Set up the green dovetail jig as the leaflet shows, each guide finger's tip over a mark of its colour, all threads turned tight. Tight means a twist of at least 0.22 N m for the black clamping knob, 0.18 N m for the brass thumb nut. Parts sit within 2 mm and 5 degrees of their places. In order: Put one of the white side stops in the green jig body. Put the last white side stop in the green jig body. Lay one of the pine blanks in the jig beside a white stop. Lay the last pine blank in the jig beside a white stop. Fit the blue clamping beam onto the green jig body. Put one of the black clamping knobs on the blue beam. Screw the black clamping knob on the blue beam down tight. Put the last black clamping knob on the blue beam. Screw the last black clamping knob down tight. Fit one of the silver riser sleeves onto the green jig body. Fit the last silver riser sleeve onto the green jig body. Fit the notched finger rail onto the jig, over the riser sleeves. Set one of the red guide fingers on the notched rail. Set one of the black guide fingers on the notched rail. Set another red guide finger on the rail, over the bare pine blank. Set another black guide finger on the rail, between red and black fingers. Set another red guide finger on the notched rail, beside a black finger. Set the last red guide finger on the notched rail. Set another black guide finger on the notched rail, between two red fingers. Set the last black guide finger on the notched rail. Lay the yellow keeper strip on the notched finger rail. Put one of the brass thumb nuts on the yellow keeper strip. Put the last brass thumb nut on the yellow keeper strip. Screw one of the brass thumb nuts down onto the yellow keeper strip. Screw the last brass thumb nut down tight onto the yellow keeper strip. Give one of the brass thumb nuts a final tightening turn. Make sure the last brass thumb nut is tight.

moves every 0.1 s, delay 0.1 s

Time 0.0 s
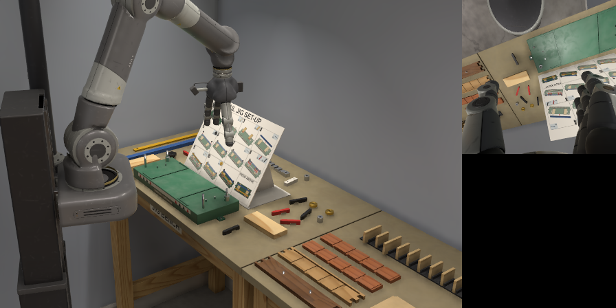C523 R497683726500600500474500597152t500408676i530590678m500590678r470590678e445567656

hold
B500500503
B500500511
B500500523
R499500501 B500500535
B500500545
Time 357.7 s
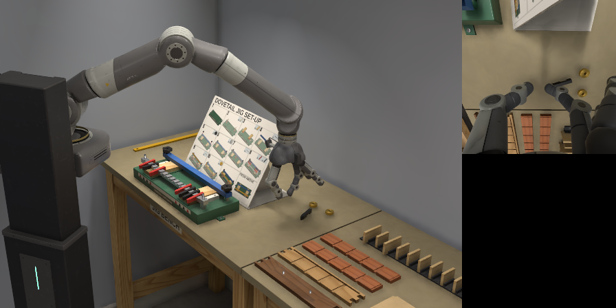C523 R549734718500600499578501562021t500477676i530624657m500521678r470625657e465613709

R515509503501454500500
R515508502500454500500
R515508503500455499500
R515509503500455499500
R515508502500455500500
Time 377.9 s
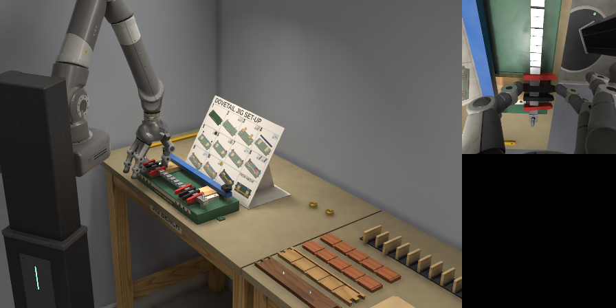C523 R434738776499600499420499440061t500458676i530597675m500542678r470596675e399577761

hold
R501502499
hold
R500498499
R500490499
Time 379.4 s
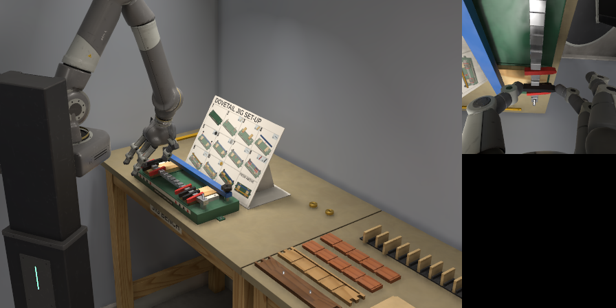C523 R435732775476592530420499440061t500458676i530597675m500542678r470596675e418575743

R500503500504500503500
R500506499502500502500
R500507499
hold
hold
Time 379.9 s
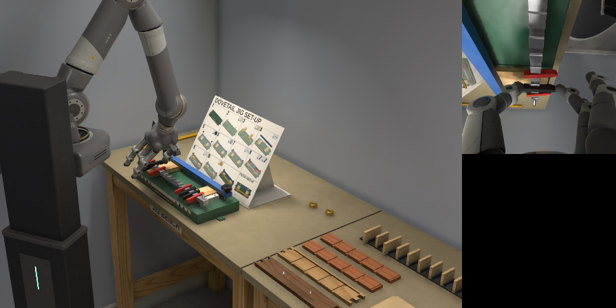C523 R435734775473590535420499440061t500458676i530597675m500542678r470596675e424578742

R499501500
R499503501
R500503501499501500500
R500503500
R500506500
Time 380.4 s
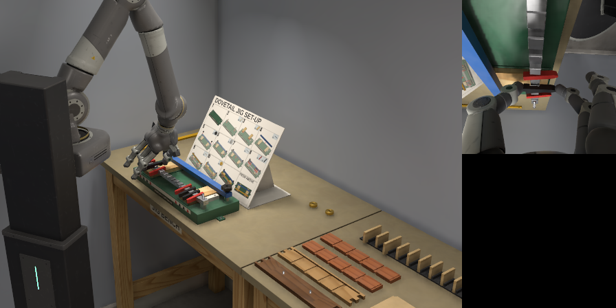C523 R435735775473590534420498440061t500458676i530597675m500542678r470596675e425579743

R500508500
R501508500
R500506500
R500504499
hold
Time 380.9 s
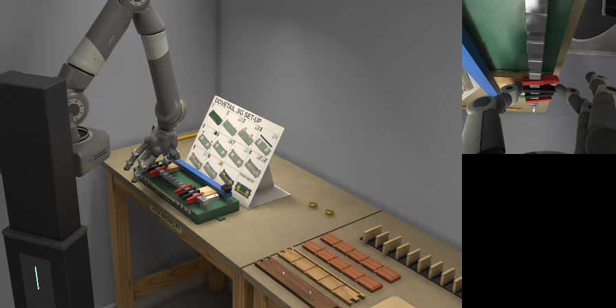C523 R435738775473590534420499440061t500458675i530597675m500542678r470596675e427581744

hold
R501503498
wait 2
R500503500
hold
R500503501
R501504501
R502504500
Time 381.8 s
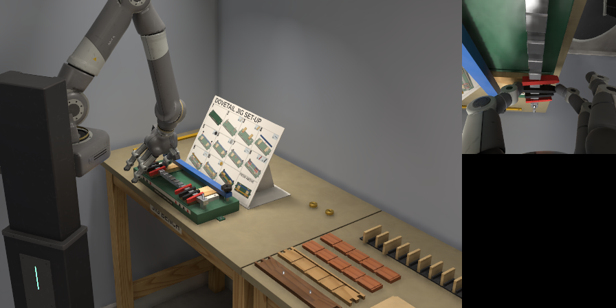C523 R435738775474590535420500440061t500459675i530597675m500543678r470596675e428581744

R501504500
R500504499
R498504498t500504500i500498501m500488498r500499501
hold
R499504499t500505500
R500504500t500506500r500499500
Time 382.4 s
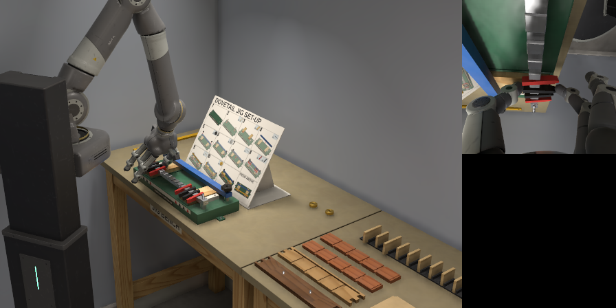C523 R435738775474590535420500440061t500458675i530596676m500542678r470596676e428581744

hold
hold
R500505500
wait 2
R500501499t500505500m500491499r500501500
R500499499498500501500i500501500
R500499499i500502499r500502499
R500499499498500501500t500505499i500502499r500502499
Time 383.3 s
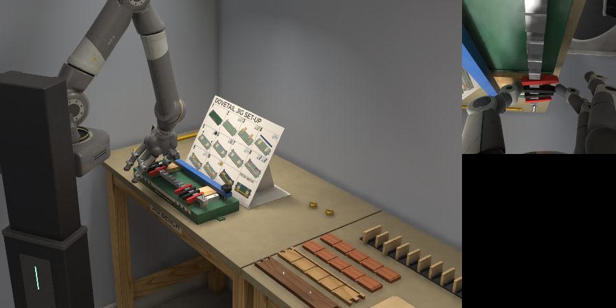C523 R435738775474590534420500440061t500458676i530596676m500542678r470596676e427581744

R500501499i500503499m500492499r500503499
R500503500t500505499i500504498m500494499r500504498
R499504500t500503500i500505497m500497500r500505497
R499505501t500502500i500507496m500498500r500507496
Ri500509495m500498500r500509495
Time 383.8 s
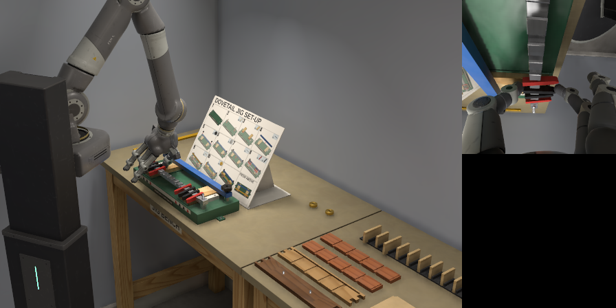C523 R435738774474591533420499440059t500458676i530600674m500541678r470600674e427581744

R499505500t500501500i500510494m500498499r500510494
Ri500509494m500498500r500509494
Rm500497500r500507496
Rt500503500i500501499m500494499r500501499
Rt500504500i500495503m500492499r500495503
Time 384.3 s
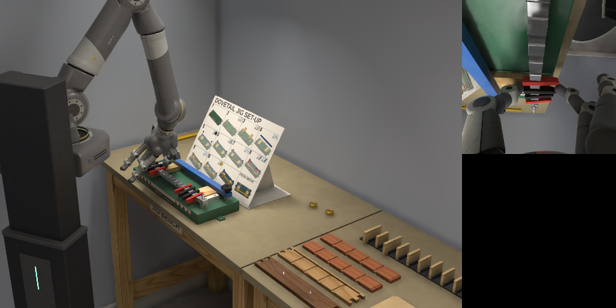C523 R435738774474591534420500440060t500458675i530613666m500542678r470614665e427581744

Ri500492505r500497502
Rm500493499
Ri500494504m500494499r500505496
Rt500503500m500495499
Ri500499501r500505496
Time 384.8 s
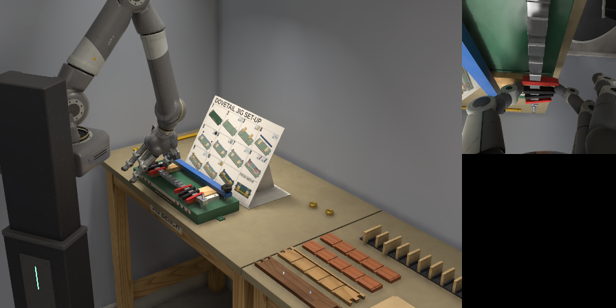C523 R435738774474591534420500440059t500458675i530606671m500541678r470608670e427581744

Ri500502499m500495500r500507495
hold
hold
Rm500494499
hold
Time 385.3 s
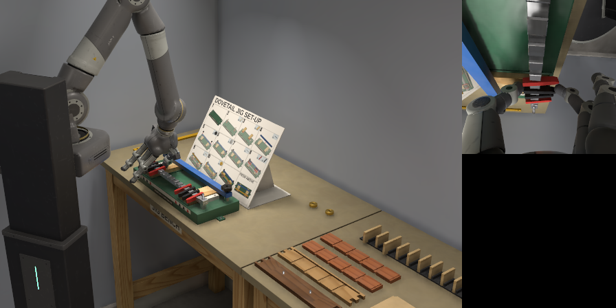C523 R435738774474591534420500440060t500458675i530606671m500541678r470610669e427581744

Rm500495499
Ri500501499r500504497
Ri500502499
hold
Ri500500499
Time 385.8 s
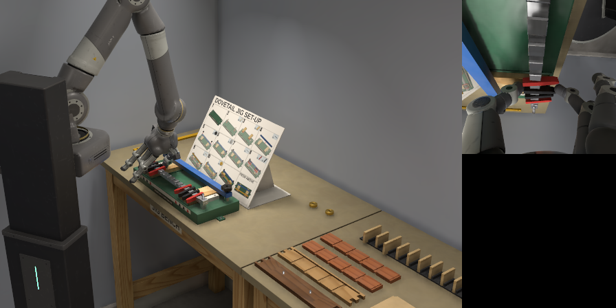C523 R435738774474591534420500440059t500458675i530607670m500541677r470611668e427581744

R500504501i500498501m500494499
R500503502r500502498
R499503501t500503500i500499501
R499503500
R498503499
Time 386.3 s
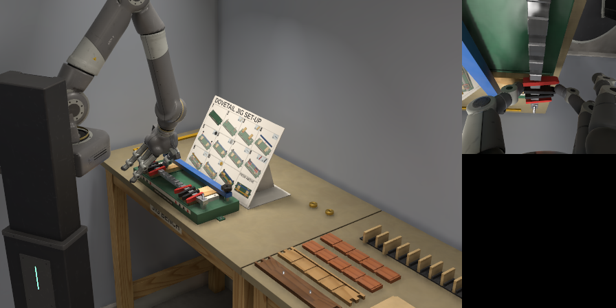C523 R435738774474591533420499440059t500459675i530606670m500541677r470609669e427581744

R497504499i500498501r500505497
R498504500
R498504502t500505500i500498501r500504497
R499504501
R500504500t500504500r500499500
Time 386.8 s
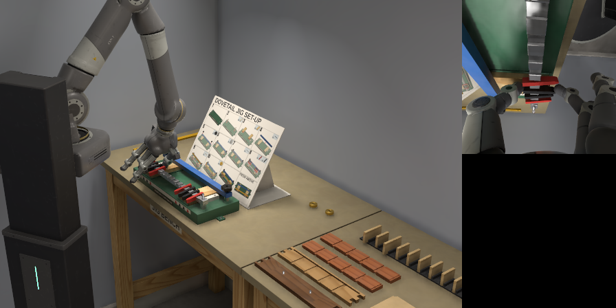C523 R435738774474591533420500440059t500458675i530604672m500541677r470612667e427581744

Rm500494500r500498501
R500504499r500496502
R500505500r500495503
R499505500i500501500m500495499r500495503
R499505500t500502500i500502499r500498501
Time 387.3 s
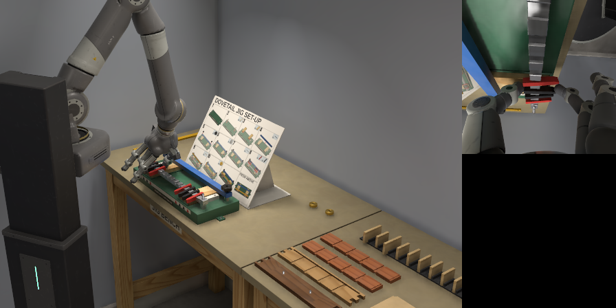C523 R435738774474591534420500439059t500459675i530604672m500541678r470607670e427581744

R499506500i500503498m500496500r500501499
Ri500504497r500503498
Rt500503501i500503498m500494500
Ri500500501m500493499r500499501
Ri500497502r500497502
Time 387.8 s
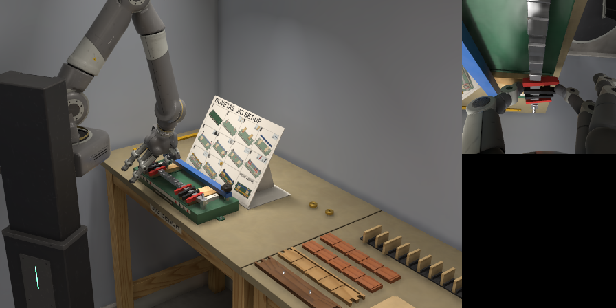C523 R435738774474591534420500439059t500459675i530608669m500541678r470608669e427581744

R499505500t500503500m500495499
R499502501t500502500i500500499m500496500r500500499
R499499501498501501500i500504497m500497500r500504498
R500499501498502501500t500501500i500507496m500498500r500507496
Ri500507496r500507496
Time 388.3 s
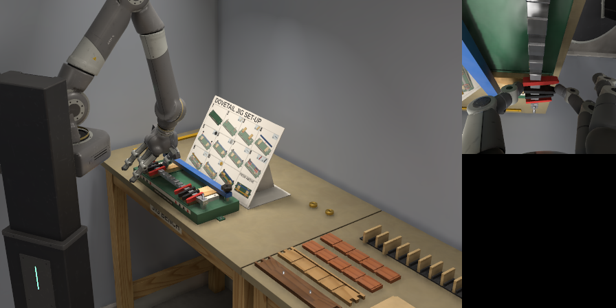C523 R435738774474591533420499440060t500458676i530608669m500542678r470609669e426580744

R500502500i500506496r500505497
R500504500t500502500i500502498m500496500r500503498
R500505500i500500499r500501499
R500506500t500502500i500498501m500495499r500502498
Ri500498502r500499500
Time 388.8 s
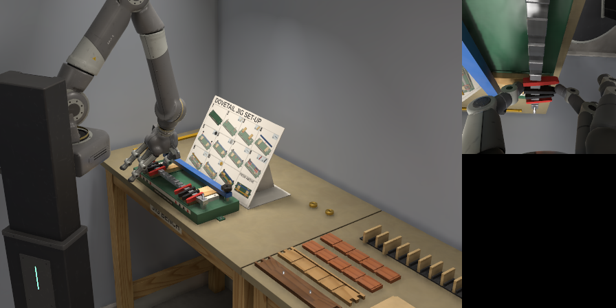C523 R436738774475591533420499440060t500459675i530613665m500542678r470615665e426581745

R499506500r500497502
hold
R500506500t500502500i500498501r500496502
Rt500503500i500496502m500493499r500495503
R500504501i500495503r500495503
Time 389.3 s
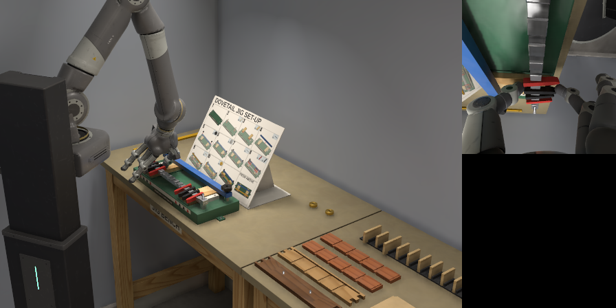C523 R436738775475591534420500440059t500459675i530610668m500542678r470610668e427581744

R499503501i500496503r500495503
R499503500i500497502
R499503499
hold
R499504498
R498504499
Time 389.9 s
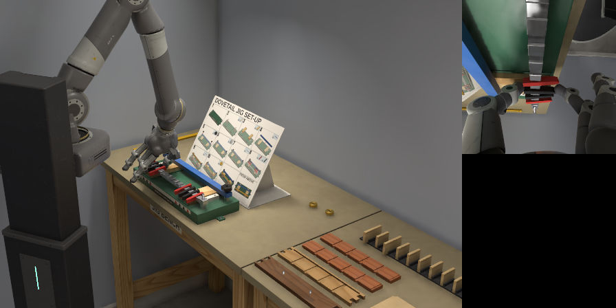C523 R436738774475591533420499440059t500459675i530605671m500541677r470605671e426581745

R498504500m500495500
R499504500i500501499r500501500
R500504500t500503500
R501505500i500502499r500502499
R501505500i500502499r500502499
Rt500502501i500503499m500495500r500502498
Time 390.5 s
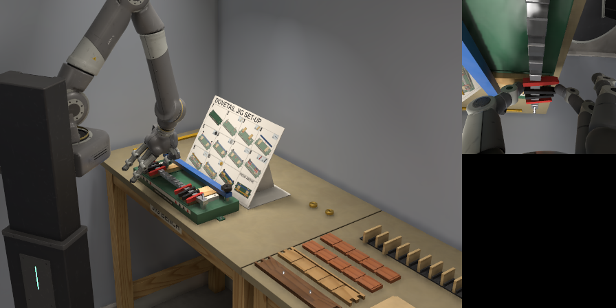C523 R436738774475591533420500440059t500459675i530607670m500542678r470607670e427581745

R499505500i500502499r500503498
Rt500501500i500502498m500496499
R499506500i500502498r500503498
Rt500500501i500504497m500497500r500504498
Rt500501501i500505497m500496500r500504497
Rt500503500i500501500m500492499r500499500
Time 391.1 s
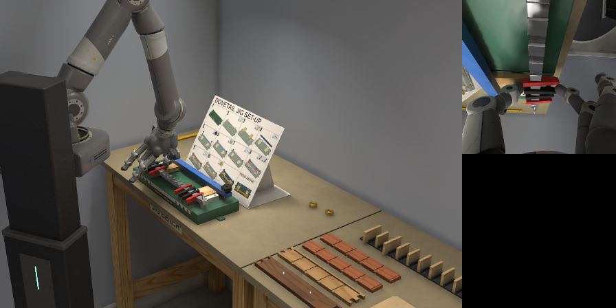C523 R436738775475591534420500440060t500459675i530611667m500542678r470612667e427581744

Ri500495503r500496502
R499505500t500502500i500493505m500493499r500494504
R500501500m500494499
R500498500498501502500i500498501
R501498501498501501500
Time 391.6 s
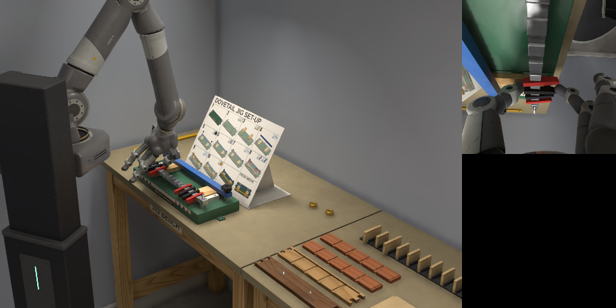C523 R436738774475591533420500441059t500459675i530608670m500542678r470608669e426581745

Ri500501499m500495500r500501500
R501502500r500501499
R501504500t500502500i500502499m500496500r500502499
R500505500t500501500i500503498r500502498
R500506500t500500501i500504498r500504498
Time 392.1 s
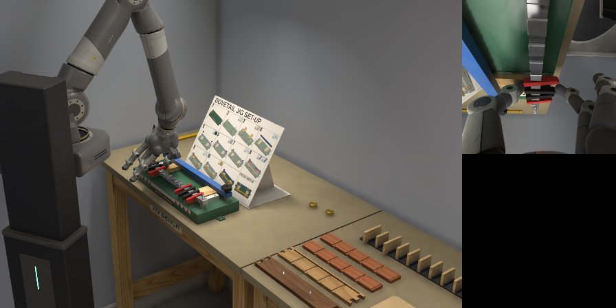C523 R436738775474591532419498441059t500460675i530608669m500542678r470608670e426581745

R500506500499500501500i500504497m500496500r500504497
Ri500503498r500504497
Ri500503498r500503498
Ri500503498m500497500r500503498
R499505500t500499501i500503498r500503498
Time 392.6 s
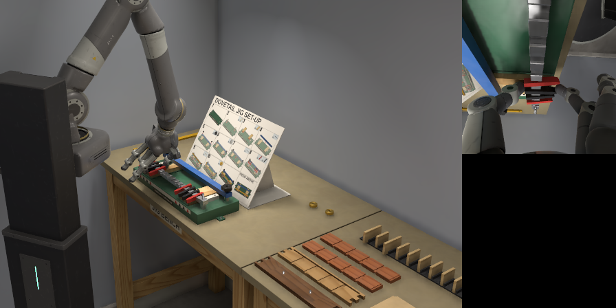C523 R436738775475591533420500441059t500460675i530614665m500543678r470614665e426581745

R499504500i500504497m500498500r500503497
R498503501i500504497r500504497
R499503500i500504497r500504497
R500504500t500499500
R501504499i500502498r500502498
hold
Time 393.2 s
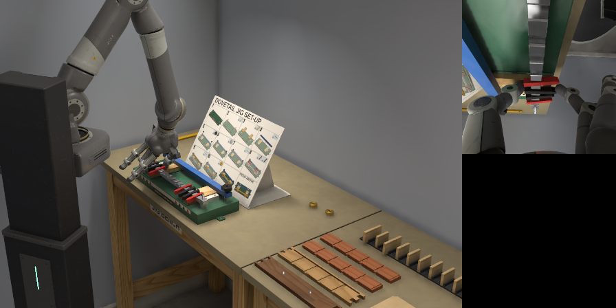C523 R436738774475591532420499441060t500460675i530620661m500543678r470620661e426581745

R499504499
Rt500500501i500499500m500496499r500499501
Ri500497503r500497503
R500504500t500502500i500495504m500495499r500494505
R501504501t500502500i500494505r500493505
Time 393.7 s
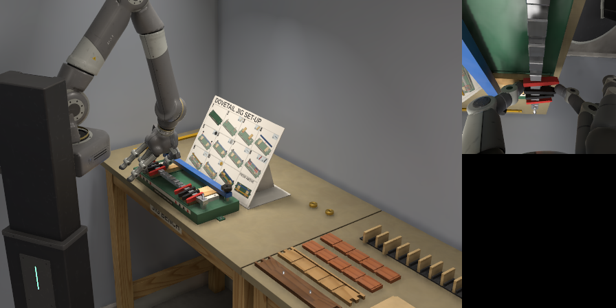C523 R436738774475591533420499441059t500459675i530619662m500542678r470619662e426581745

R501505501i500496503m500496500r500496503
Rt500501501i500497502m500497500r500498501
R499505500t500500501i500499500m500496500
Ri500501499r500501500
Rr500502499
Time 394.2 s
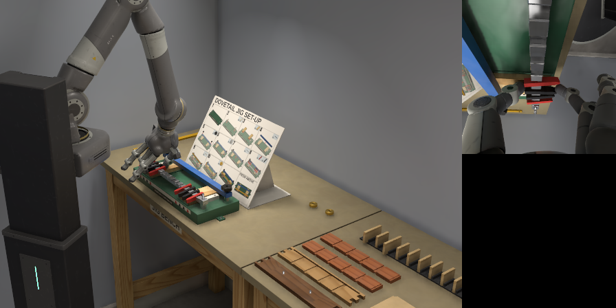C523 R436738775475591533420499440059t500460675i530613666m500543678r470613666e426581745

Ri500503498m500497500r500502499
Rt500499501i500503498r500504496
Ri500503498
Ri500503498r500506495
Ri500503498m500498500r500506495
R500502499i500502498r500507494
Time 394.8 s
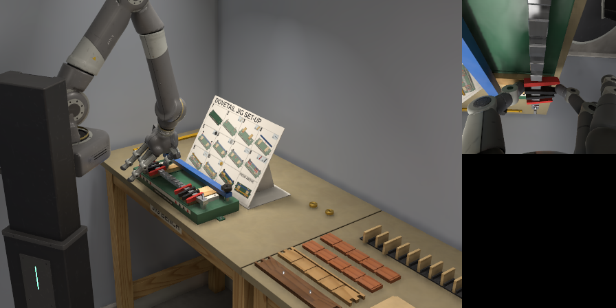C523 R436738775475591533420499441059t500460675i530619662m500543678r470616664e426581745

R501499499i500501499
R502499499i500501499
R501500499499500501500
R500502500t500498500i500505496r500505496
R500503500
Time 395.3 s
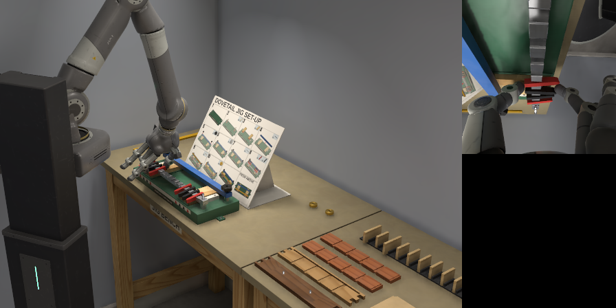C523 R437738774474591532419498441059t500459676i530621660m500542678r470619662e426581745

R499505500t500497500r500505496
R499506500
R499506500t500496501m500499500
Rr500502498
Rm500498500
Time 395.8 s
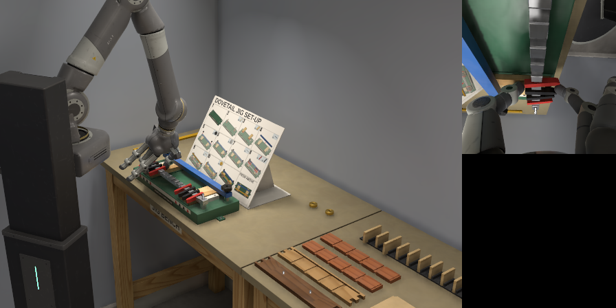C523 R437738774475591532420499441059t500459675i530625657m500541678r470623659e426581745

Rt500496502
Rt500490502m500504500
R500504501t500485501m500509499
R500502501t500483501
Rt500483501m500505500
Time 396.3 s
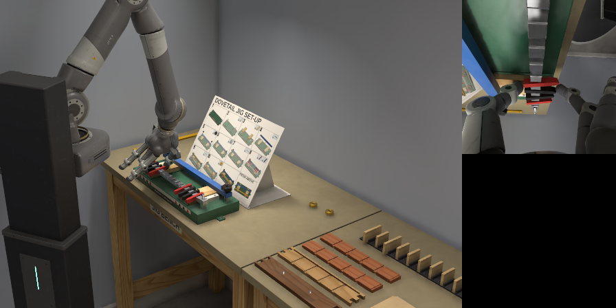C523 R436738774475591532419499441069t500454676i530625657m500546678r470623659e426581745

R500500501t500488500m500501500
R500493500
R500485500t500501500
R499480500t500506500
R500481500t500508500
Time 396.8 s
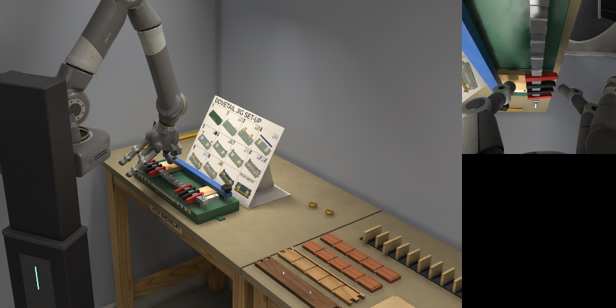C523 R436734774474591532419498441084t500442676i530625657m500549678r470623659e423578744

R500490500
hold
R500500500
hold
hold
